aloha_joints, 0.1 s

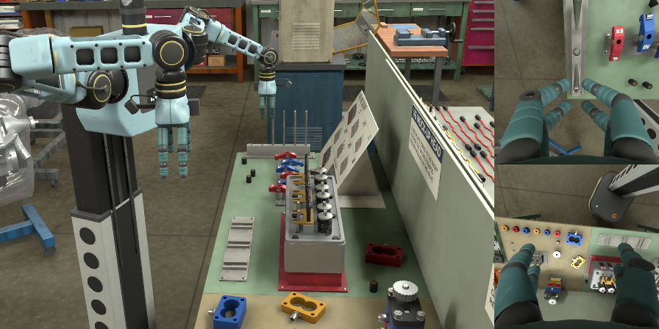R joints 1 112 17 133 -63 88 109, 330 -289 399, 0 0 -100, -44 90 0, 112, tips 19 -66 131, 19 66 131, -19 66 131, -19 -66 131. L joints 77 124 -108 86 -80 62 -111, 128 679 172, 0 0 -100, 34 -94 0, 14, tips 19 15 131, 19 -15 131, -19 -15 131, -19 15 131. Torso joints 843. Base. Camera 896 -1171 831, -39 83 -40, 91 41 -2
[1.347, 2.159, -1.886, 1.505, -1.393, 1.081, -1.940, 0.12, 0.019, 0.015, 0.131, 0.019, -0.015, 0.131, -0.019, -0.015, 0.131, -0.019, 0.015, 0.131, 0.010, 1.946, 0.295, 2.313, -1.092, 1.529, 1.900, 1.00, 0.019, -0.066, 0.131, 0.019, 0.066, 0.131, -0.019, 0.066, 0.131, -0.019, -0.066, 0.131, 0.843, 0.000, 0.000, 0.000]

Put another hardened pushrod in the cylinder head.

[1.347, 2.159, -1.886, 1.504, -1.393, 1.081, -1.941, 0.05, 0.019, 0.010, 0.131, 0.019, -0.010, 0.131, -0.019, -0.010, 0.131, -0.019, 0.011, 0.131, 0.009, 1.946, 0.295, 2.313, -1.092, 1.528, 1.900, 1.00, 0.019, -0.066, 0.131, 0.019, 0.066, 0.131, -0.019, 0.066, 0.131, -0.019, -0.066, 0.131, 0.843, 0.000, 0.000, 0.000]
